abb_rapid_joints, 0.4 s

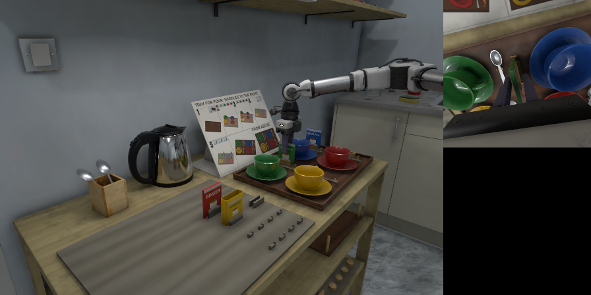R joints 30 92 -101 82 -86 80 32, 816 111 78, 0 0 -100, 34 -94 -1, 24. Torso joints 674. Base. Camera 10 827 461, 83 -44 -34, -47 -88 -1
MoveAbsJ [29.6,92.5,-100.7,82.0,-85.8,79.6,32.0], vmax, fine, tool0;
g_MoveTo 24.4;
Set_torso [674.4];
Set_base [0.0,0.0,0.0];

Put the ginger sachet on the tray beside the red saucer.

MoveAbsJ [30.0,95.4,-98.3,82.6,-83.2,82.4,30.9], vmax, fine, tool0;
Set_base [-0.1,0.1,0.0];
